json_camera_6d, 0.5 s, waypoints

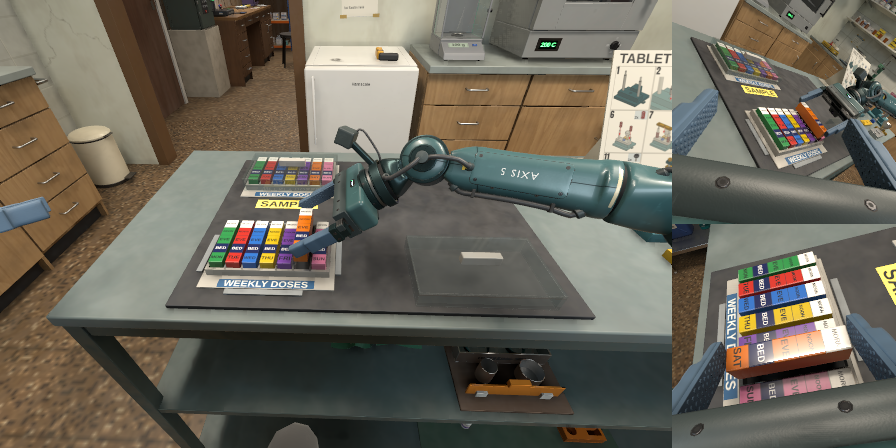R -52 1 492, -83 41 37, 3 -63 77, 104. L -359 -17 365, 70 -39 60, 67 9 -73, 110. Base. Camera 1182, 0 -78 -63
{"right": {"position": [-0.052, 0.001, 0.492], "rotation": [-0.550, -0.657, -0.516, 0.033, -0.634, 0.773], "gripper": 0.104}, "left": {"position": [-0.359, -0.017, 0.365], "rotation": [-0.233, -0.916, -0.325, 0.674, 0.089, -0.734], "gripper": 0.110}, "base": [0.000, 0.000, 0.000]}

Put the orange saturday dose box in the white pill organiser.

{"right": {"position": [-0.052, 0.021, 0.509], "rotation": [-0.550, -0.662, -0.510, 0.033, -0.627, 0.778], "gripper": 0.098}, "left": {"position": [-0.359, -0.017, 0.365], "rotation": [-0.233, -0.916, -0.325, 0.674, 0.089, -0.733], "gripper": 0.110}, "base": [0.000, 0.000, 0.000]}
